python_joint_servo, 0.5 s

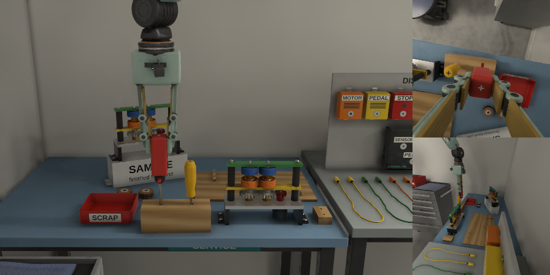R joints -29 50 91 0 39 -124, 780 415 219, 0 0 -100, 45 89 0, 41. Torso joints 328. Camera -236 840 563, 84 -47 -29, -49 -87 0
arm.servo_j([-0.503, 0.865, 1.591, 0.006, 0.684, -2.171])
arm.gripper.move(0.041)
torso.move(0.328)

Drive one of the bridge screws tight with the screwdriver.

arm.servo_j([-0.488, 0.725, 1.585, 0.005, 0.834, -2.185])
arm.gripper.move(0.030)
